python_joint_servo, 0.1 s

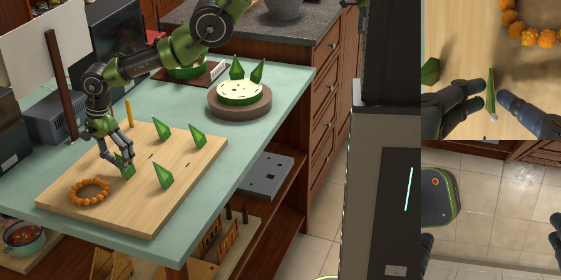R joints -28 45 35 19 -115 30, 563 71 188, 0 0 -100, 100 0 0, 126, tips 0 -75 146, 12 74 147, -12 74 147. L joints 95 30 40 -3 -59 159, -3 708 61, -25 -46 -85, 20 84 -51, 12, tips 0 15 144, 12 -14 145, -12 -14 145. Torso joints 804. Base. Camera -1114 174 896, 81 21 -55, 20 -98 -7
right.servo_j([-0.483, 0.789, 0.609, 0.337, -2.015, 0.531])
right.gripper.move(0.126)
right.move_thumb(0.000, -0.075, 0.146)
right.move_index(0.012, 0.074, 0.147)
right.move_middle(-0.012, 0.074, 0.147)
left.servo_j([1.651, 0.526, 0.698, -0.055, -1.031, 2.770])
left.gripper.move(0.012)
left.move_thumb(0.000, 0.015, 0.144)
left.move_index(0.012, -0.014, 0.145)
left.move_middle(-0.012, -0.014, 0.145)
torso.move(0.804)
base.move(0.000, 0.000, 0.000)

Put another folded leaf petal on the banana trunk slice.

right.servo_j([-0.483, 0.790, 0.608, 0.337, -2.014, 0.531])
left.servo_j([1.653, 0.524, 0.686, -0.055, -1.014, 2.768])
left.gripper.move(0.000)
left.move_thumb(0.000, 0.006, 0.141)
left.move_index(0.012, -0.007, 0.143)
left.move_middle(-0.012, -0.008, 0.143)
